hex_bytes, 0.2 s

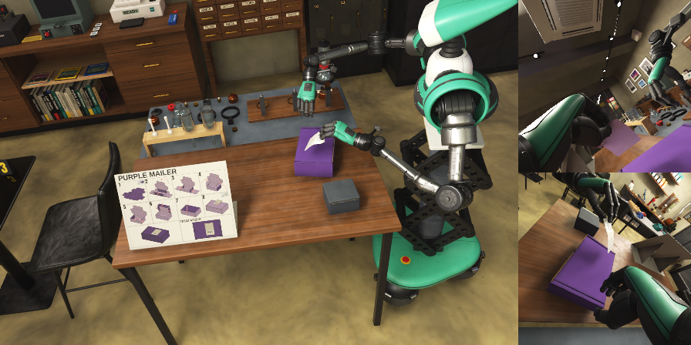R 99 1115 1586, 1 100 0, -29 1 -96, 30, tips 15 24 124, 21 69 125, 4 69 125, -13 70 122, -28 72 110. L 132 1066 1360, -76 49 42, 44 87 -22, 0, tips 15 -42 124, 21 -53 125, 5 -52 125, -12 -48 121, -28 -50 109. Base. Camera 2069, -8 67 73, 99 12 0

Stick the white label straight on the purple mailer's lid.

800800800800800800AF98008008008008008008008008008008008008008008009C07CA96C7F665571FFFF800800800800800800800800800800800800800800800800800800
